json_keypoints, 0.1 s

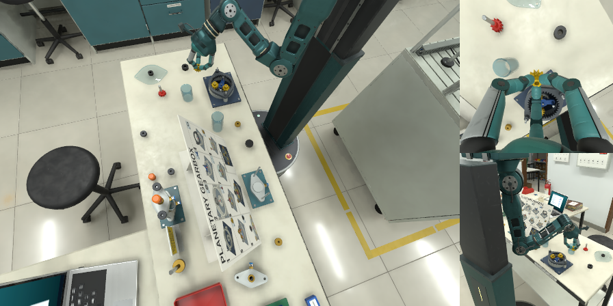R 357 -223 123, 21 -16 -97, -98 -11 -19, 10, tips 0 -13 152, 12 7 152, -12 7 152. Base. Camera 615 379 787, -24 -29 -93, -85 52 6
{"arm": {"points": [332.4, -203.9, 238.6, 371.8, -221.4, 125.6, 342.2, -224.6, 119.8], "thumb": [0.0, -12.7, 151.5], "index": [12.3, 7.1, 151.7], "middle": [-11.7, 6.8, 152.2]}, "base": [0.0, 0.0, 0.000]}

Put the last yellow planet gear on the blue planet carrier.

{"arm": {"points": [300.5, -187.9, 228.9, 325.0, -198.6, 111.5, 305.2, -200.3, 109.2], "thumb": [0.0, -2.7, 146.5], "index": [-1.7, -0.9, 143.8], "middle": [3.0, -2.1, 143.5]}, "base": [0.1, 0.0, 0.000]}
